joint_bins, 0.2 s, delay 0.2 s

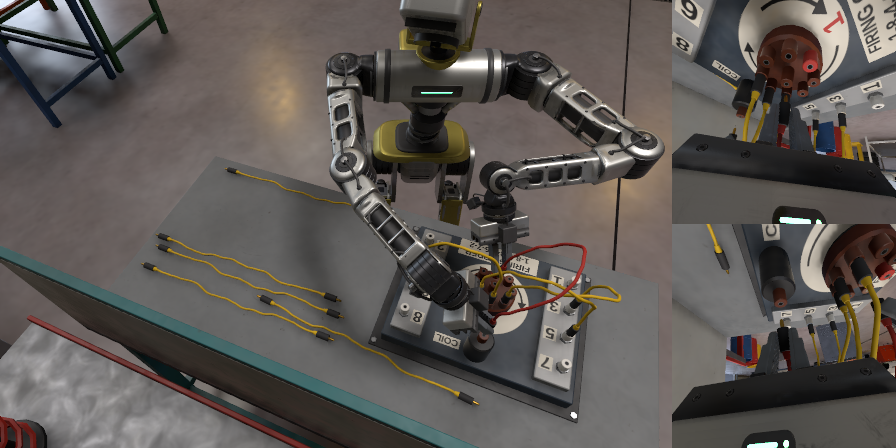R joints 82 -3 -70 33 99 -67 -52, 614 90 199, 10 63 -77, -99 16 0, 15. L joints 86 39 -91 120 52 -92 97, 467 145 176, 53 15 -83, -28 96 0, 15. Torso joints 447. Base. Camera 985 -142 1033, -59 -9 -80, -7 100 -5

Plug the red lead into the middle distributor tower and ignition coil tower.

122 129 129 130 127 132 126 0 123 128 125 128 120 131 131 0 128 128 128 128
